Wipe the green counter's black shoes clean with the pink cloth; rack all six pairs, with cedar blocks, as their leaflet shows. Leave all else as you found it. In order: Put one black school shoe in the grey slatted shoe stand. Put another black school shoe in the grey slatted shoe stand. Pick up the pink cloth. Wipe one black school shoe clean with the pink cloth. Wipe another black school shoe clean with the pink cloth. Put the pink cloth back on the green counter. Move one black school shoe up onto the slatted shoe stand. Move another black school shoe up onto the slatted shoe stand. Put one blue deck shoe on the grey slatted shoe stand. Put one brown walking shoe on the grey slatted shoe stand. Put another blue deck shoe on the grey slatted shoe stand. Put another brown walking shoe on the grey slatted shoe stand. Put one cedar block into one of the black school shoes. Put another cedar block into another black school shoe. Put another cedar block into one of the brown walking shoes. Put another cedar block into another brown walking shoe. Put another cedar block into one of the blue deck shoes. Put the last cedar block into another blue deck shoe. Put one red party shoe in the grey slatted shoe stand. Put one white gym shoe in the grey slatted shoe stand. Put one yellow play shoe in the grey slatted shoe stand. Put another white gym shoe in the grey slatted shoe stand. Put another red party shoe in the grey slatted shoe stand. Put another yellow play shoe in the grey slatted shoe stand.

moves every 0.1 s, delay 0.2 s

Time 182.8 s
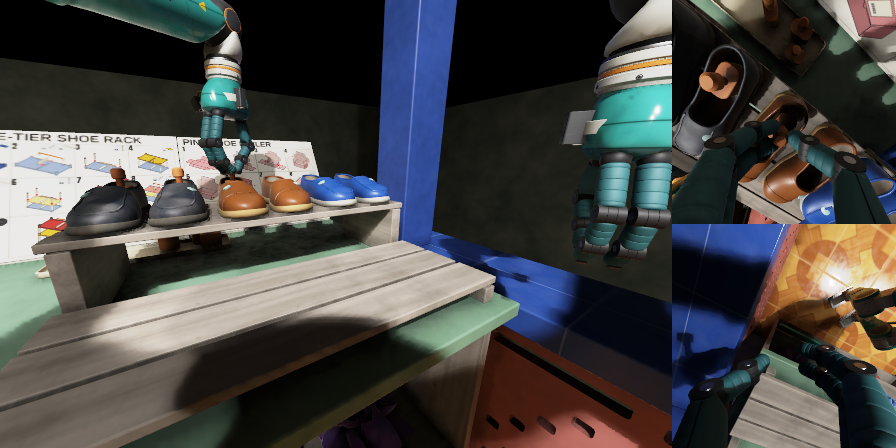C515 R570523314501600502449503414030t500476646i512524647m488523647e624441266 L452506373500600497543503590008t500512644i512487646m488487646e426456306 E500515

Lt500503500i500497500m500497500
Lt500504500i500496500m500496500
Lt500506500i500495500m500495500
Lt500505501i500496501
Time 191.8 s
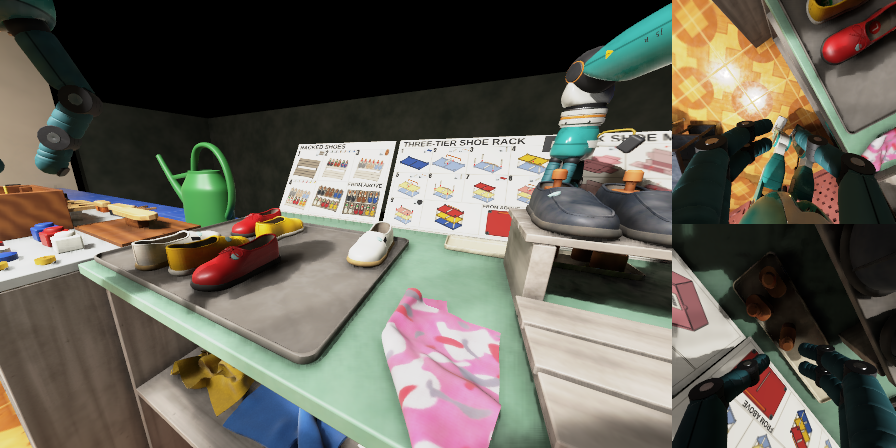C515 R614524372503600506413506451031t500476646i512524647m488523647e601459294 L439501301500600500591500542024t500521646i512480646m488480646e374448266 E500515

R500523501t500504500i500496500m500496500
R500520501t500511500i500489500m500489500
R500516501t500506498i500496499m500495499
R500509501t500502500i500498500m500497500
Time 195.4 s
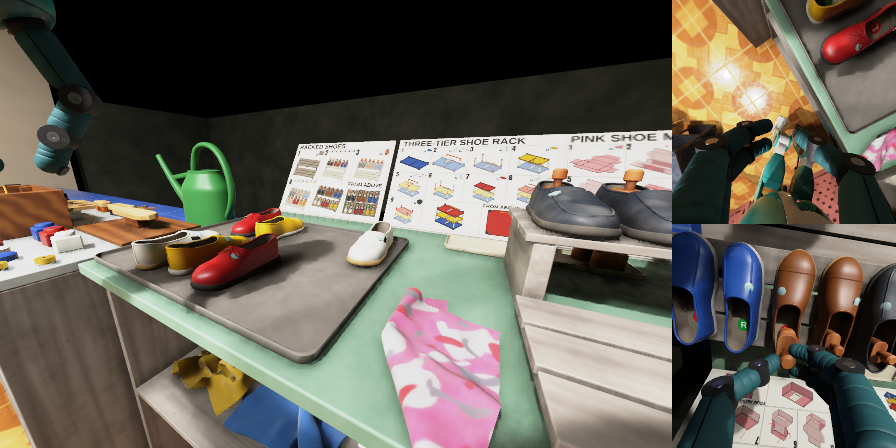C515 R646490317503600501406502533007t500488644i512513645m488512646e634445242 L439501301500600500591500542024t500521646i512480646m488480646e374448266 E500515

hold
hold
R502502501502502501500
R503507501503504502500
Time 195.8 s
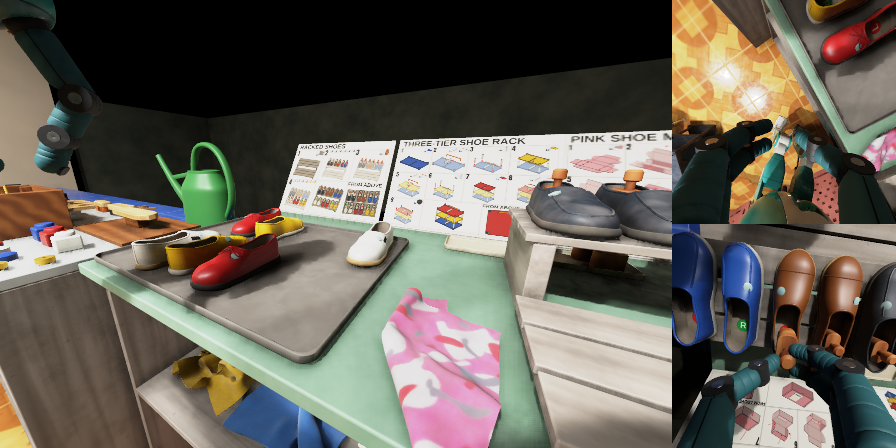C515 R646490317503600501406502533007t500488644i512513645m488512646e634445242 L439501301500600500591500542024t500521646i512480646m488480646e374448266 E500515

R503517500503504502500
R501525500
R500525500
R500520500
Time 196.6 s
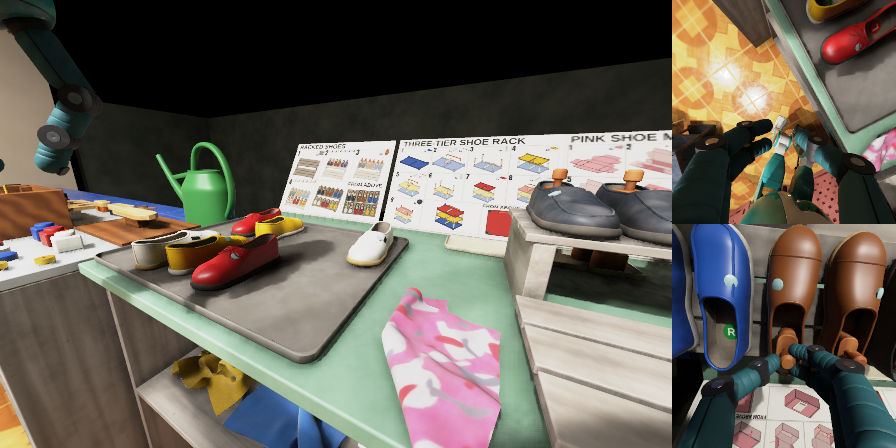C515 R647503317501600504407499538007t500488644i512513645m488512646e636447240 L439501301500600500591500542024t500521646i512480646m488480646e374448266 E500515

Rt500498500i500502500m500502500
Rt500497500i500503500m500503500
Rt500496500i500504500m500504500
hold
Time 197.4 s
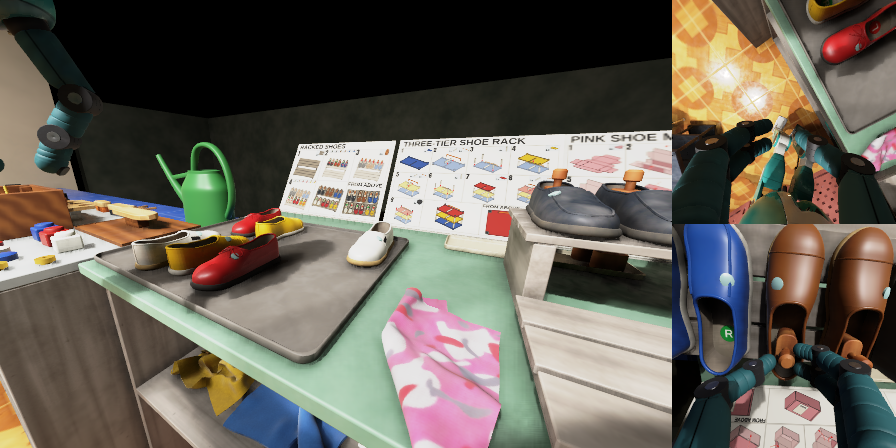C515 R647505317501600504407499538019t500482644i512518646m488518646e636447240 L439501301500600500591500542024t500521646i512480646m488480646e374448266 E500515

Ri500501500
Rt500499500
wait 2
R500490500
R499480502
R497475509500497500500
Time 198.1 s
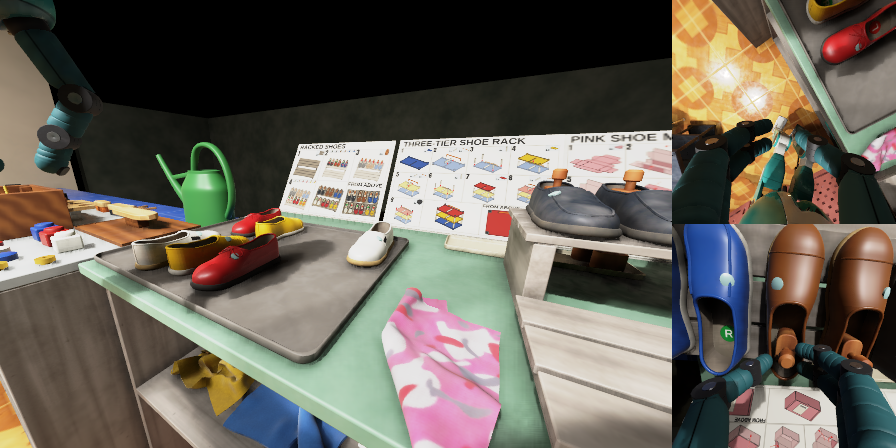C515 R647504317501600504407499538024t500479645i512520647m488521647e636447240 L439501301500600500591500542024t500521646i512480646m488480646e374448266 E500515

R493477518500493500500t500497500i500503500m500503499
R488491534500488499500e486485533
R483508547500483498500i500503500m500502500
R480517555501480497500
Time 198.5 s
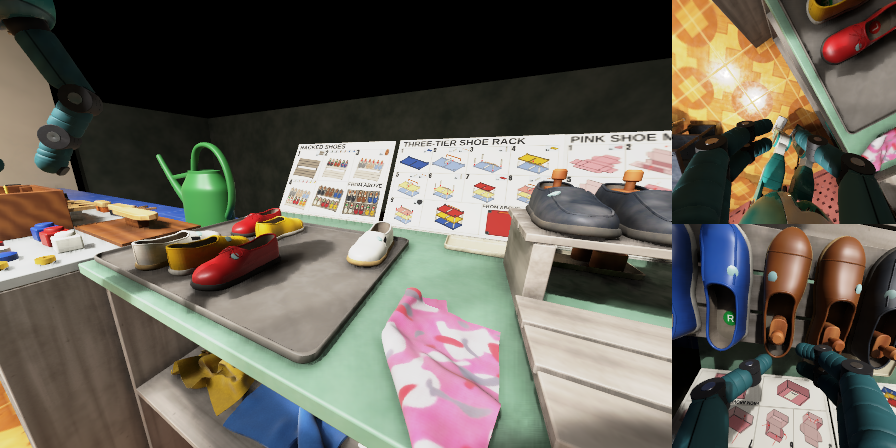C515 R644495323500600505405499531027t500477645i512521647m488522646e634445244 L439501301500600500591500542024t500521646i512480646m488480646e374448266 E500515

R479524558501478497500
R479524560501478497500
R479526558500479498500
R482535548501482498500
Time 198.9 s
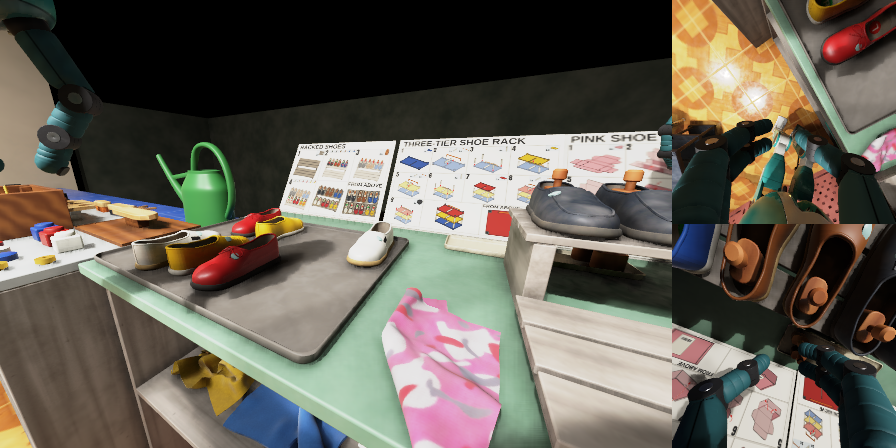C515 R636502347502600505400502500030t500476645i512523647m488523647e624442266 L439501301500600500591500542024t500521646i512480646m488480646e374448266 E500515

R487542536501486498500
R494537520501492499500
R498527507
R501514501
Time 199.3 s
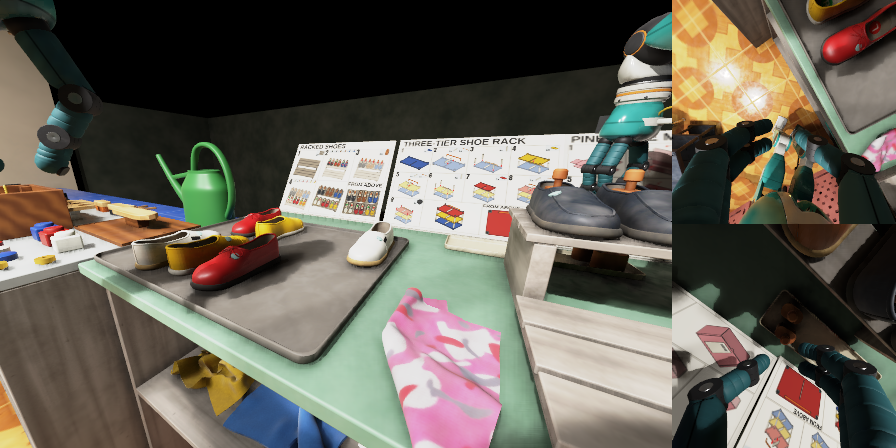C515 R629518365503600505403504476030t500476645i512524647m488523647e608454288 L439501301500600500591500542024t500521646i512480646m488480646e374448266 E500515

hold
hold
hold
hold
R501507500502500499500
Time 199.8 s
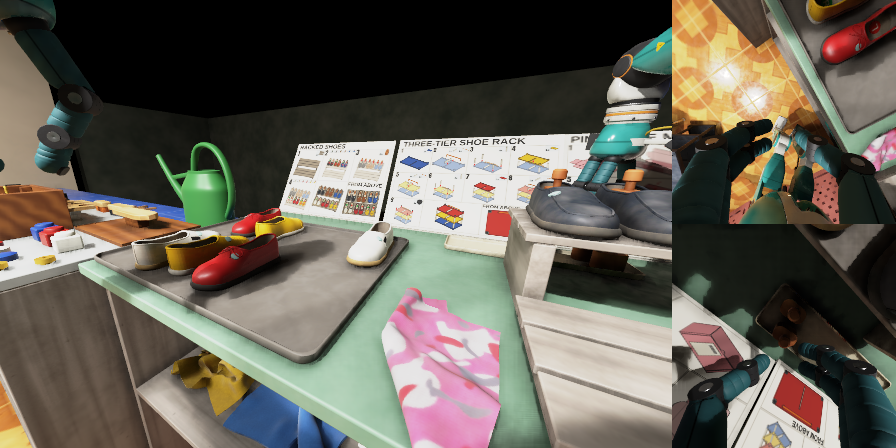C515 R629523366503600506403505475030t500476645i512524647m488523647e607458290 L439501301500600500591500542024t500521646i512480646m488480646e374448266 E500515

R501515499503500498500
R502521498504500497500
R502523499504500498500t500503500i500496500m500495500
R501521500502500499500t500510500i500489500m500489500
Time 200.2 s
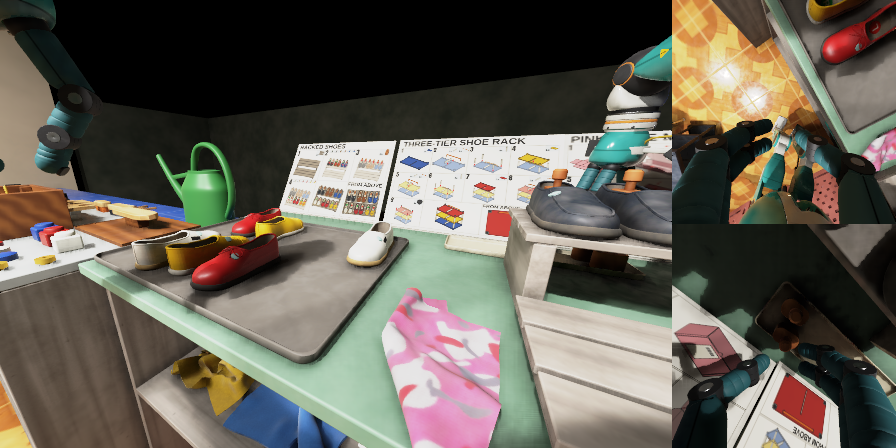C515 R629527366505599509403508476030t500476645i512524647m488523647e609458289 L439501301500600500591500542024t500521646i512480646m488480646e374448266 E500515

R500517500t500505499i500495499m500495499
R500509500t500501501i500498500m500497500
Rt500504501i500496500m500496500
Rt500503500
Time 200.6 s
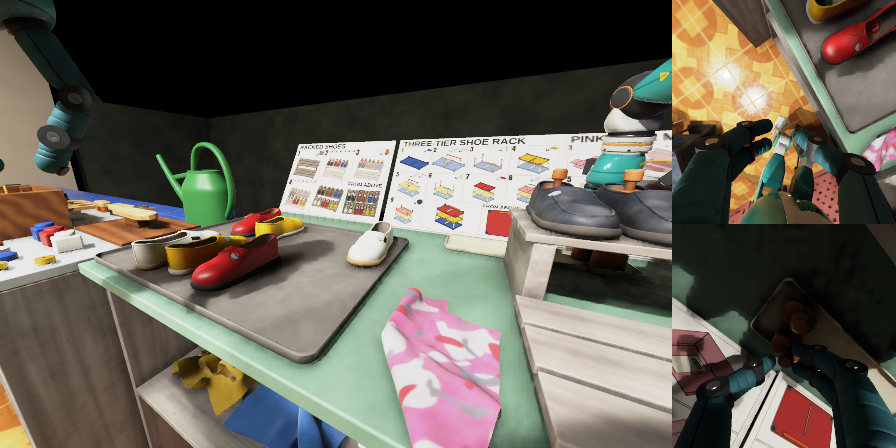C515 R630535366507599512403510476017t500482645i512517646m488516646e611460287 L439501301500600500591500542024t500521646i512480646m488480646e374448266 E500515

R500500500t500502499i500499499m500498499
Rt500509496i500493497m500492497
Rt500512495i500491497m500490496
Rt500511496i500492498m500492497
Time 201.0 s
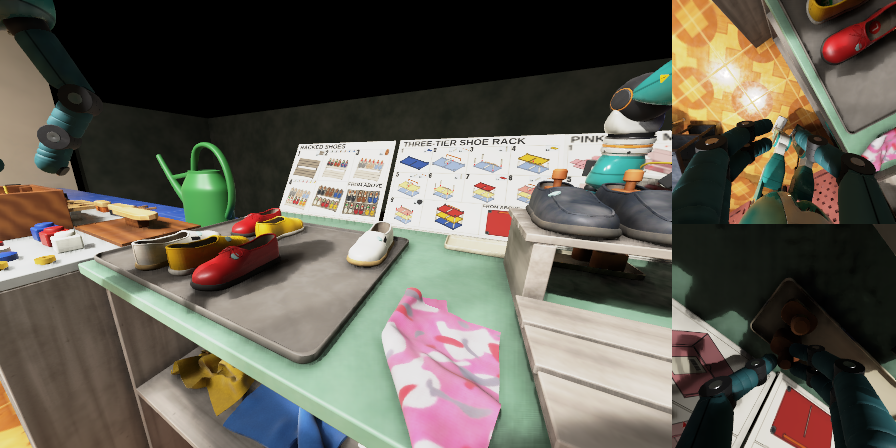C515 R630536366507599512403510476012t500484645i512514646m488513646e611461287 L439501301500600500591500542024t500521646i512480646m488480646e374448266 E500515

Rm500492498
R500499500t500509497m500493498
R500492500t500508497
R500481500
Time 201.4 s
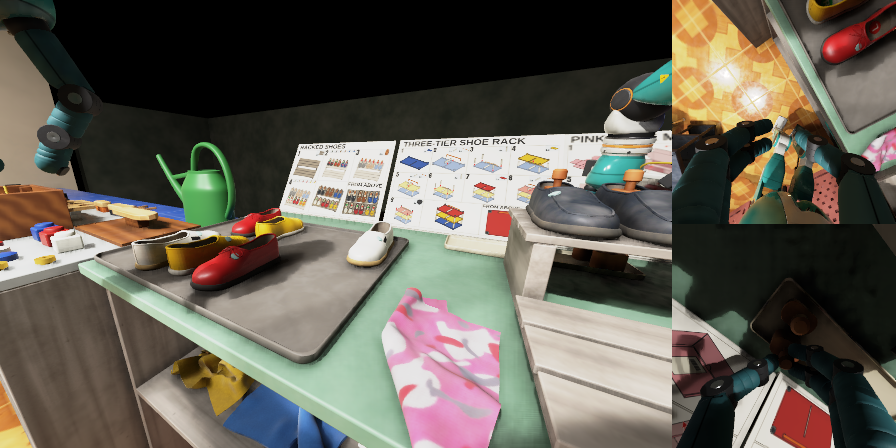C515 R630536366507599512403510476008t500487644i512512646m488511646e611461287 L439501301500600500591500542024t500521646i512480646m488480646e374448266 E500515

R501464498500497500500t500507498i500494498m500494498
R501452495499492500500t500506498i500495498m500495498e503475492 L499500500
R504452488498481499500e507475486
R506459481497470499500t500505498i500496498m500496498e511478484
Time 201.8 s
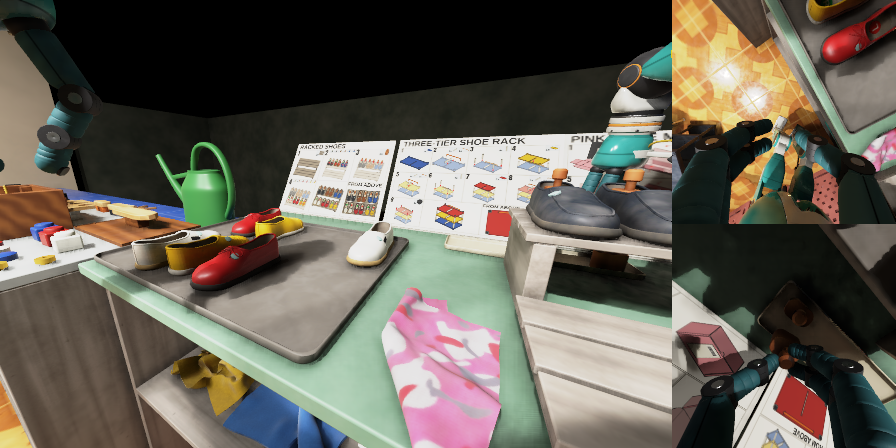C515 R630524365507599512404510473008t500487645i512512646m488511646e612457286 L439501301500600500591500542024t500521646i512480646m488480646e374448266 E500515

R508465476496464499500
R508464475496460499500
R509467473496459499500
R509467473497459500500
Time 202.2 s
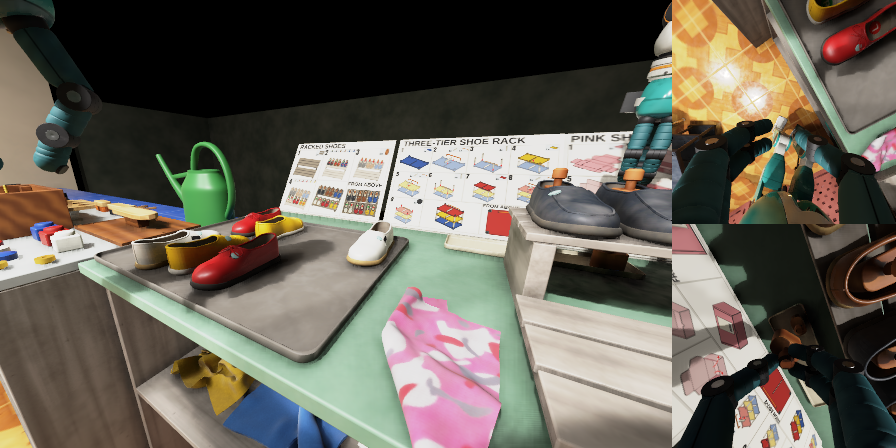C515 R632506357503599510426509433008t500487645i512513646m488512646e616446278 L439501301500600500591500542024t500521646i512480646m488480646e373448266 E500515

R509468474497459500500t500506497i500495498m500495498
R508468475498459500500
R508468476498460501500
R508471477498463501500t500507497i500494498m500494498
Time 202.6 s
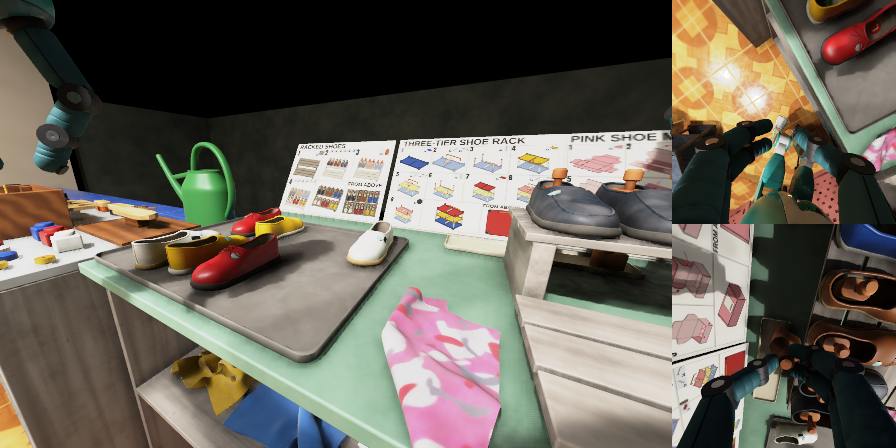C515 R636492345499600506479505402008t500487645i512513646m488512646e622442269 L439501301500600500591500542024t500521646i512480646m488480646e373448266 E500515

R506479483499472501500t500509497i500493498m500493498
R503487489500482501500i500492497m500492497
R501494495
R500498498499498500500t500508497i500493497m500493497
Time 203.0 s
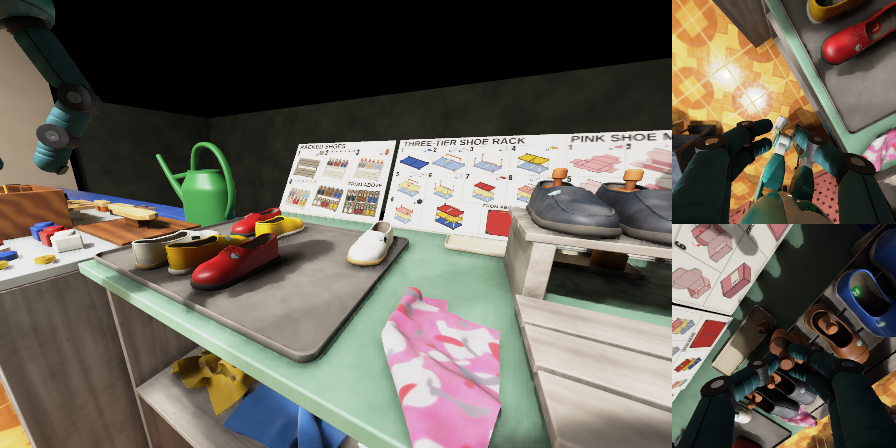C515 R639481337495600503526504404008t500487644i512513646m488511646e624440264 L439501301500600500591500542024t500521646i512480646m488480646e373448266 E500515

Rt500507497i500494498m500494498
R500500501500500500500t500506498
Ri500495498m500495498 B500500498
Rt500505498 B499498489
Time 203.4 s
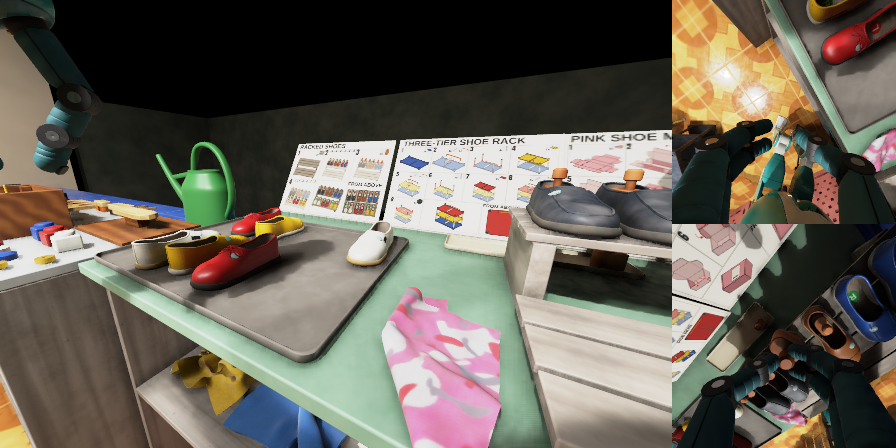C515 R639480336495600502530503405008t500487645i512512646m488511646e625439263 L439501301500600500591500542024t500521646i512480646m488480646e374448266 E500515

B498496472
Rt500505498i500496498m500496498 B496494456
Ri500496499m500496499 B495494449
B496494453
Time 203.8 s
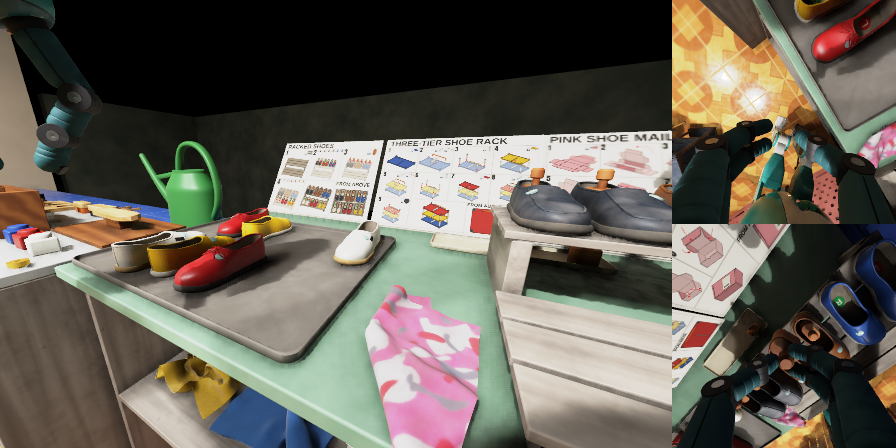C515 R639480336495600502530504405008t500487645i512512646m488511646e623439266 L439501301500600500591500542024t500521646i512480646m488480646e372448263 E500515

B497496466
B499498485
hold
hold
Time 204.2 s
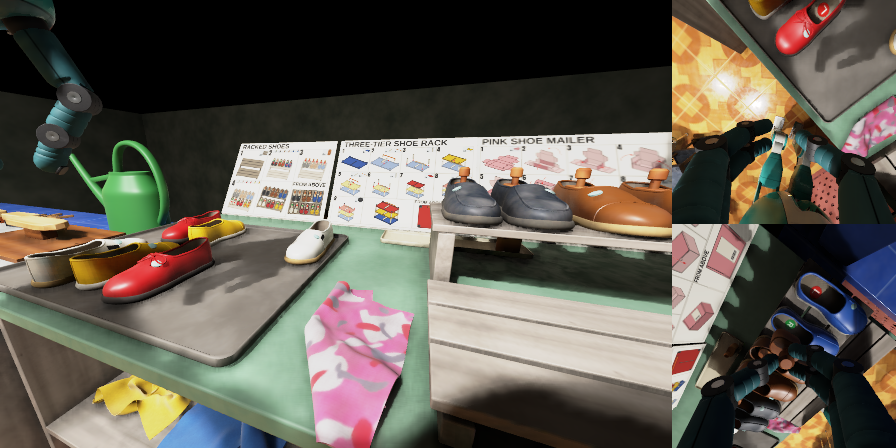C515 R639480336495600503530504405008t500487645i512513646m488512646e624439264 L439501301500600500591500542024t500521646i512480646m488480646e373448265 E500515

Rt500504498 L500500500
Rt500504499m500496499
Ri500496499m500497499
hold
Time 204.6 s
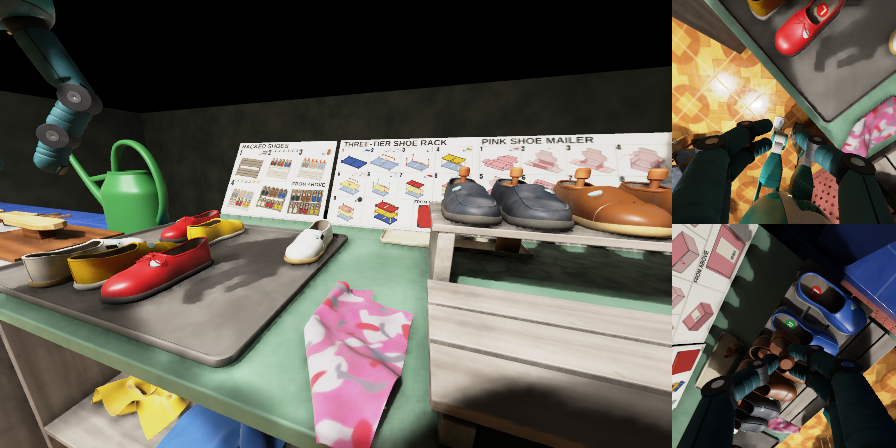C515 R639480336495600502530504405008t500486645i512513646m488512646e625439263 L439501301500600500591500542024t500521646i512480646m488480646e374448266 E500515

Ri500497499
Rt500503499m500498499
Rt500502499i500498499
R500502500t500501499m500499499
R502510500499497501500i500499499
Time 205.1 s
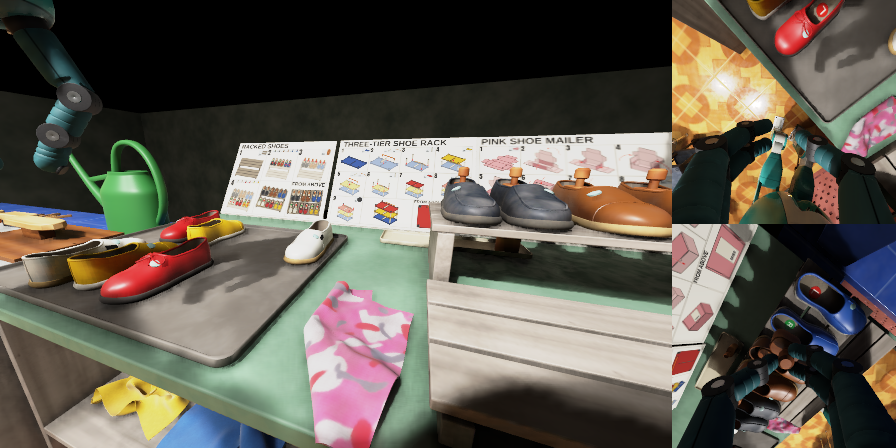C515 R639480336495600502530504405009t500486645i512513646m488512647e624439263 L439501301500600500591500542024t500521646i512480646m488480646e374448266 E500515

R504521500498495502500t500503499i500498499
R504534500499496502500t500505498i500496499m500496499
R502542500499498501500t500508497i500494498m500494498
R501537500500499501500
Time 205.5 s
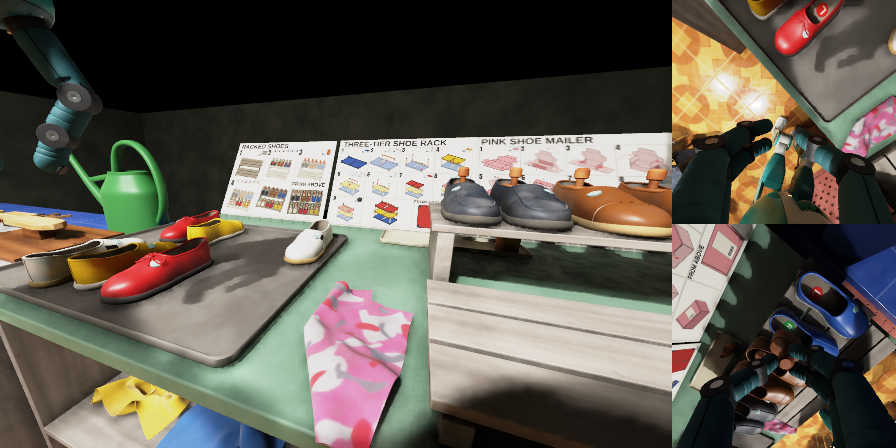C515 R640484336494600501534503406010t500486645i512513646m488512646e625441264 L439501301500600500591500542024t500521646i512480646m488480646e374448266 E500515

R500527500
R500520500t500506498m500495498
R500515500500500500500t500504499i500496499m500497499
R500508500t500501500i500499500m500499500
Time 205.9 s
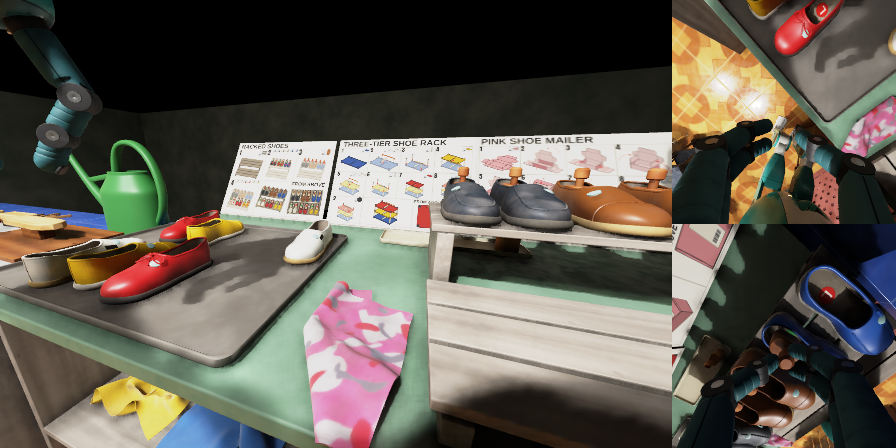C515 R640500336492600500536503407008t500487645i512512646m488511646e627446263 L439501301500600500591500542024t500521646i512480646m488480646e373448266 E500515

Rt500499500i500501500m500501500
Rt500498500i500502500m500502500
Rt500497500i500503500m500503500
Rt500496500i500504500m500504500
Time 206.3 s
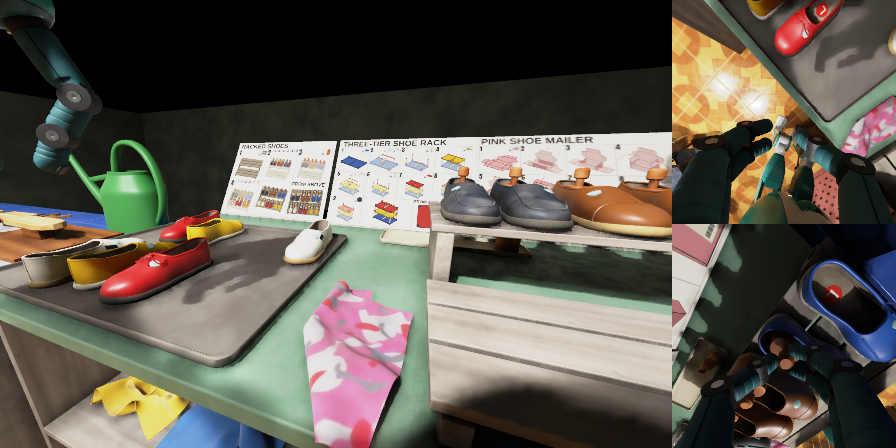C515 R640504336492600500536503407010t500485645i512513646m488512647e628447262 L439501301500600500591500542024t500521646i512480646m488480646e373448266 E500515

Rt500495500i500505500m500507500
hold
Ri500503500
Rt500499500
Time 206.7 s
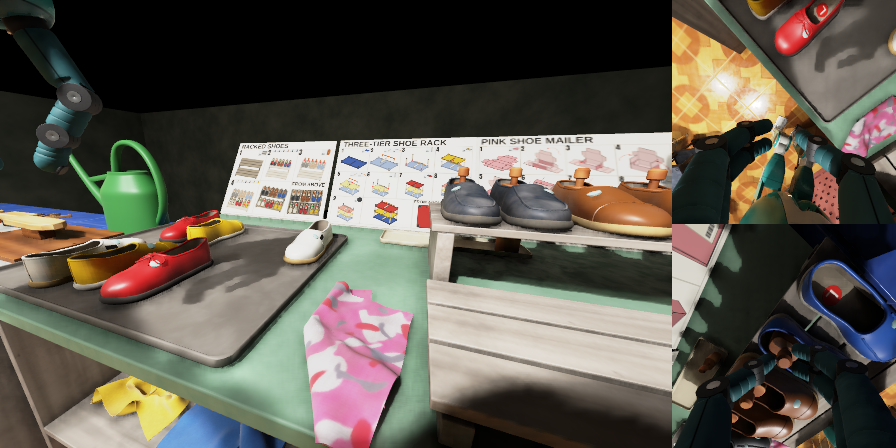C515 R640504336492600500536503407019t500481645i512517646m488516646e628447262 L439501301500600500591500542024t500521646i512480646m488480646e374448266 E500515

hold
hold
R500491500
R500480500
R499466501500499500500
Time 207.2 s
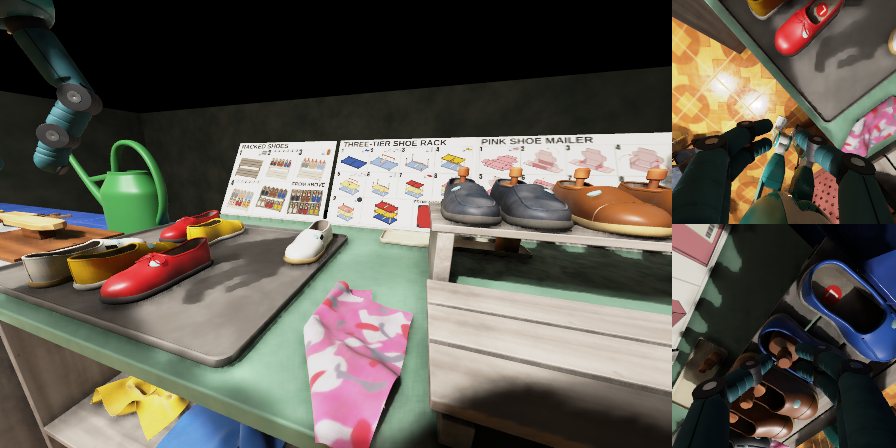C515 R640504336492600500536503407024t500479645i512520646m488520647e628447262 L439501301500600500591500542024t500521646i512480646m488480646e374448266 E500515

R497458503500496500500t500497500i500503500m500503500
R490467510501489499500
R481483517502481498500t500497500i500503500e487491515
R471503526503470497500e486496519
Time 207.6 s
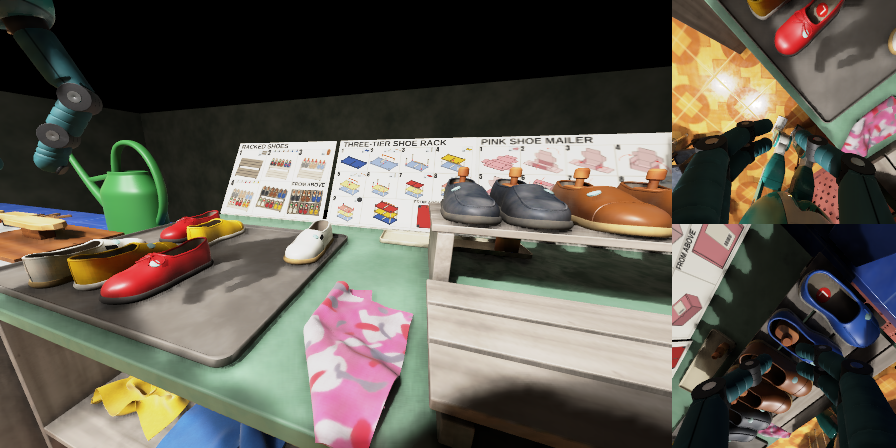C515 R639489337492600500540504408027t500477645i512521646m488522647e626444264 L439501301500600500591500542024t500521646i512480646m488480646e374448266 E500515

R463516533504462497500e484501523
R460524537504459497500e482507527
R460524537504458496500
R460524537504458496500
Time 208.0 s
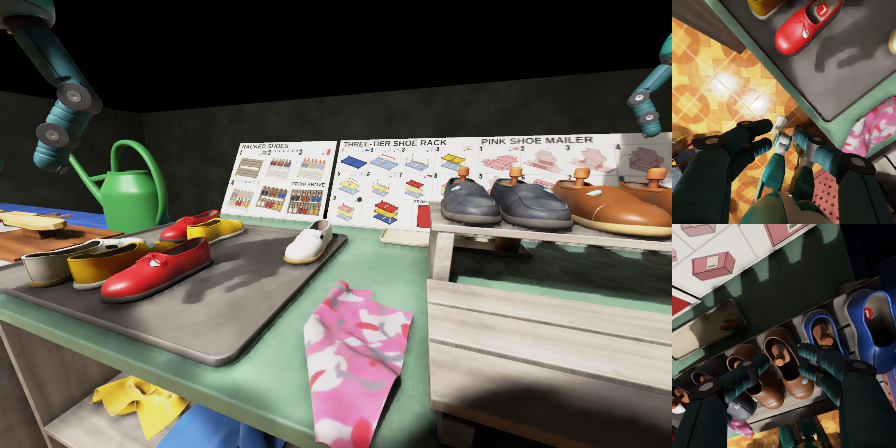C515 R626491349496600502578504437031t500475645i512523647m488523647e620442273 L439501301500600500591500542024t500521646i512480646m488480646e374448266 E500515

R459524537503458496500
R459525537503457496500
R461528535502459495500
R468536529502467496500
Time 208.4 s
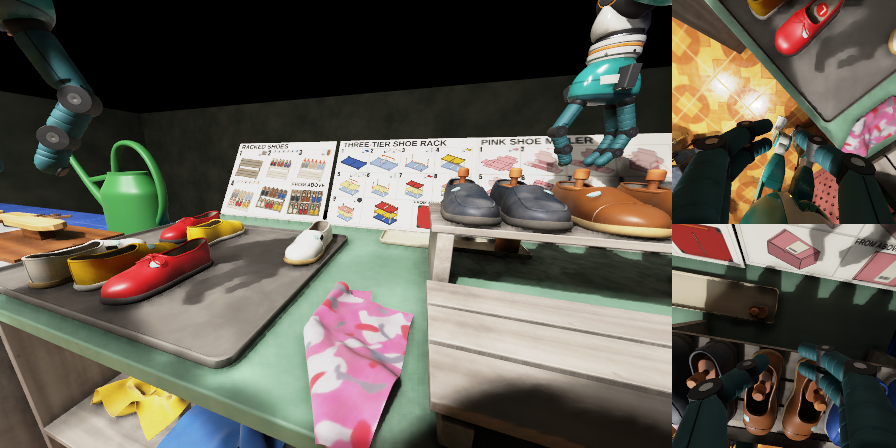C515 R609502365500600504600501496031t500475645i512523647m488523647e609447286 L439501301500600500591500542024t500521646i512480646m488480646e374448266 E500515

R477542521501476497500
R489536511501487498500
R496525504501495499500
R500512501
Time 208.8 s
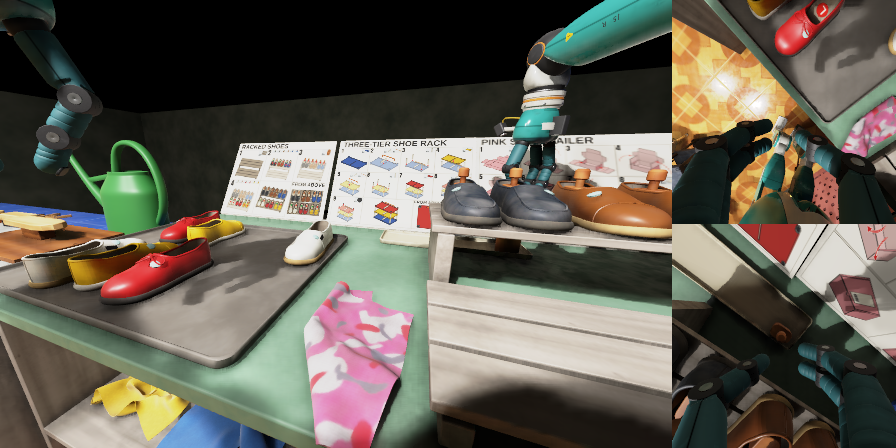C515 R596518376502600506592496539031t500475645i512523647m488523647e596457297 L439501301500600500591500542024t500521646i512480646m488480646e374448266 E500515

hold
hold
hold
hold
B501499501
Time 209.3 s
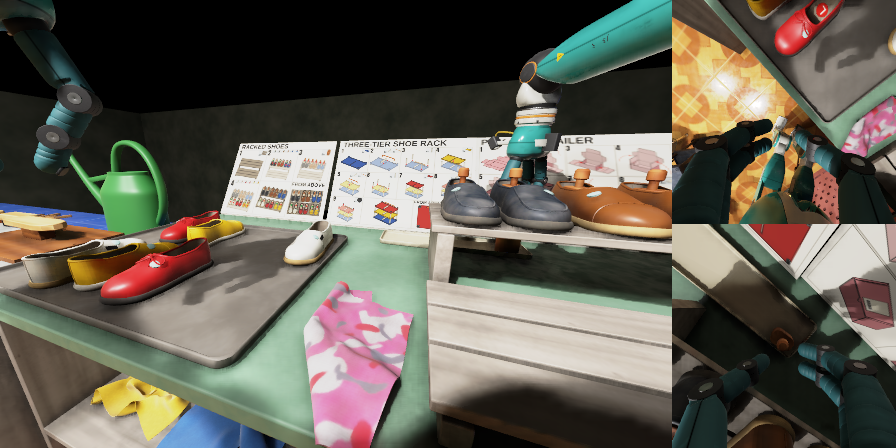C515 R596523377503600507591495541031t500475645i512523647m488523647e595460298 L439501301500600500591500542024t500521646i512480646m488480646e374448266 E500515

R500500500 B504497502
B505496502
B504497501
hold
hold
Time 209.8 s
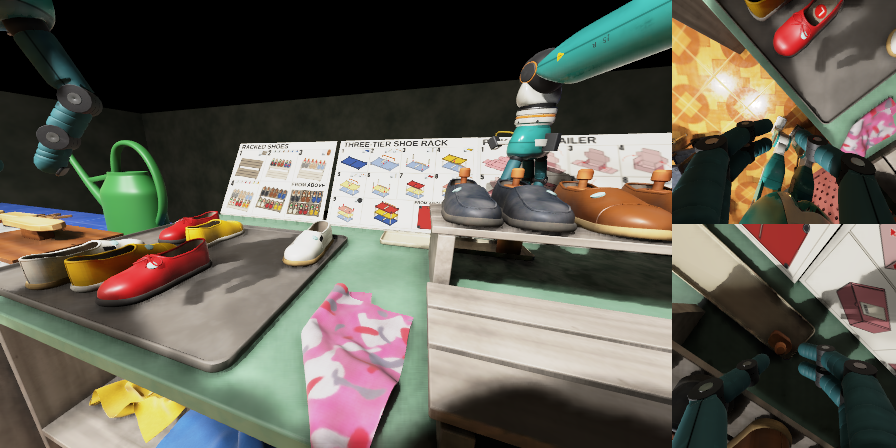C515 R596523377503600507591495541031t500475645i512523647m488523647e595460298 L439501301500600500591500542024t500521646i512480646m488480646e373448265 E500515

hold
hold
hold
hold
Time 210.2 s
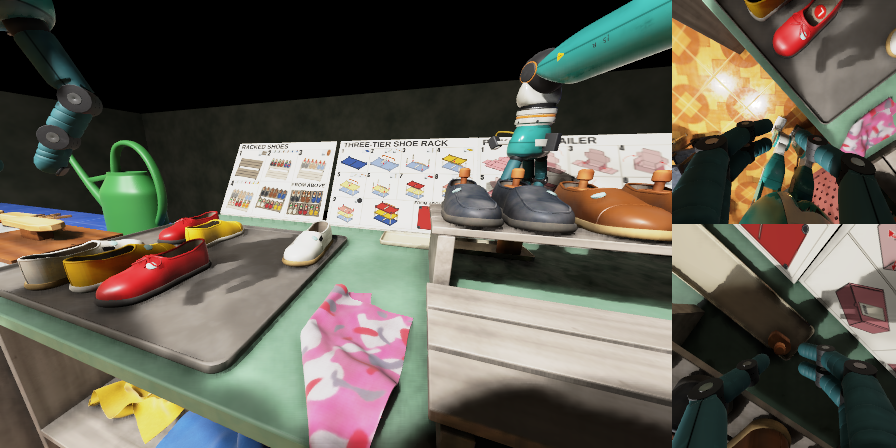C515 R596523377503600507591495541031t500475645i512523647m488523647e595460298 L439501301500600500591500542024t500521646i512480646m488480646e374448266 E500515

hold
R498490499499500500500
R497479498498500501500
R495472497496500502500
R495477497495499502500
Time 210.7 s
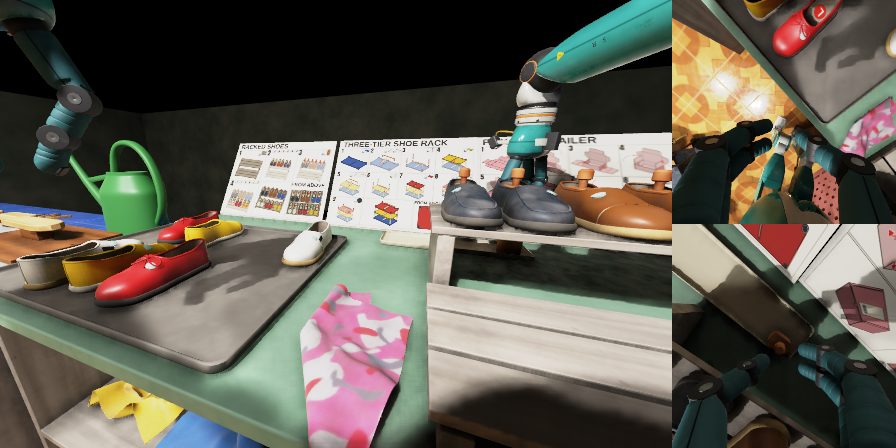C515 R596521377503600506591495541031t500475645i512523647m488523647e595460298 L439501301500600500591500542024t500521646i512480646m488480646e373448266 E500515

R495498498
R497521498498500500500
R500529499
R500525500
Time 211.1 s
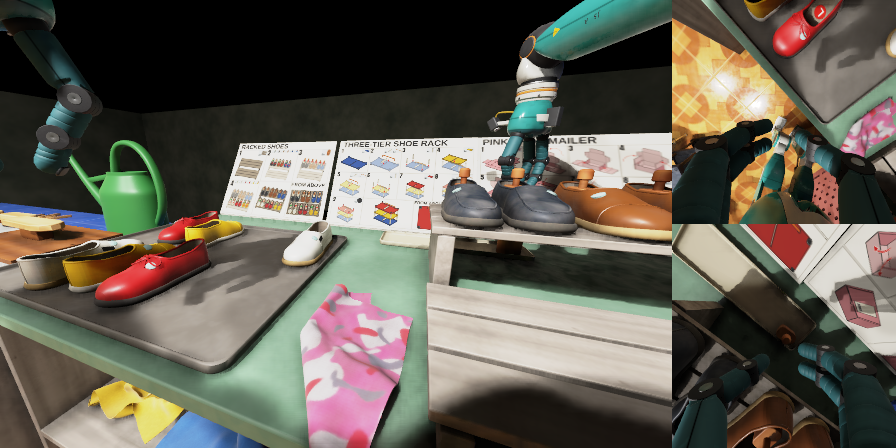C515 R594514376500600501591499542031t500475645i512523647m488523647e590458300 L439501301500600500591500542024t500521646i512480646m488480646e374448266 E500515

R500515500
hold
hold
hold
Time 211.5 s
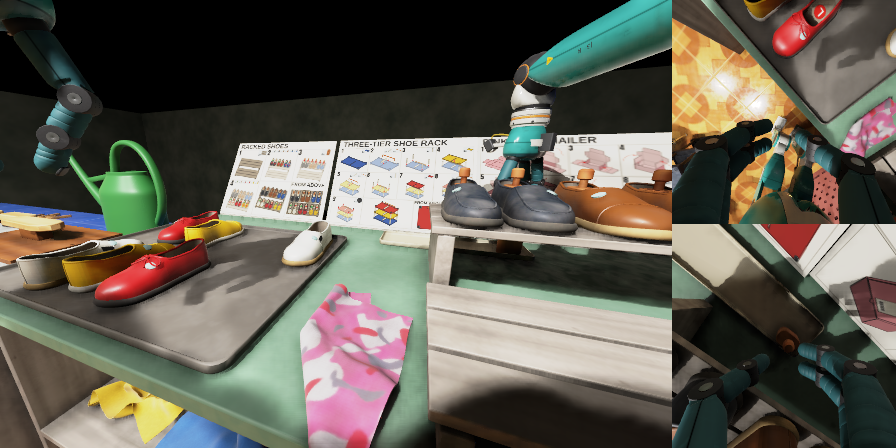C515 R593524375500600500591500542031t500475645i512523647m488523647e591462300 L439501301500600500591500542024t500521646i512480646m488480646e374448266 E500515

hold
R502507499
R504514498
R505521498
R504523499t500504500i500496500m500496500
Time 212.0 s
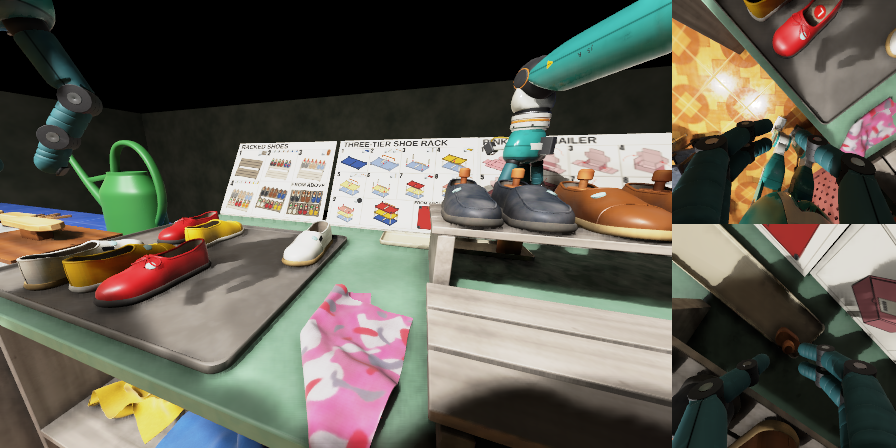C515 R594526375500600500591500542031t500475645i512523647m488523647e591463300 L439501301500600500591500542024t500521646i512480646m488480646e374448266 E500515

R502522499t500511500i500489500m500489500
R500516500t500506498i500496499m500495499
R500509500t500502500i500498500m500498500
Rt500502500i500498500m500498500
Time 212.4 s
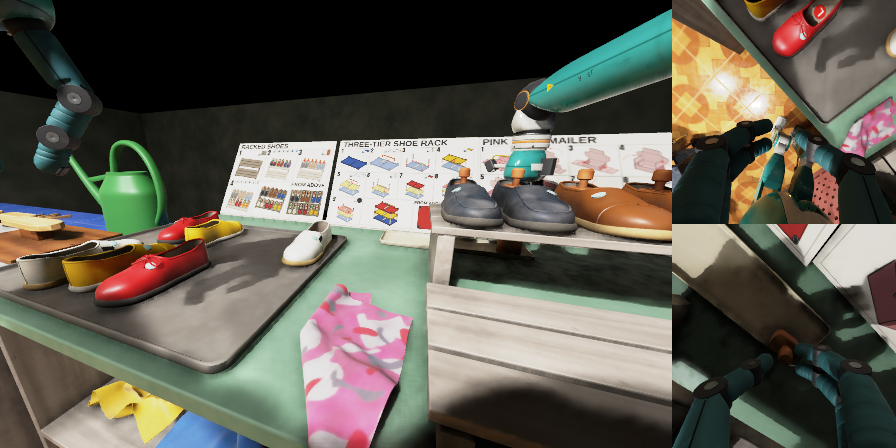C515 R595535374500600500591500542019t500482645i512518647m488517647e592467300 L439501301500600500591500542024t500521646i512480646m488480646e373448266 E500515

Rt500511497i500491498m500491498
Rt500502500i500498500m500497500
Rt500503499i500497499m500497499
Rt500508496i500492497m500494497
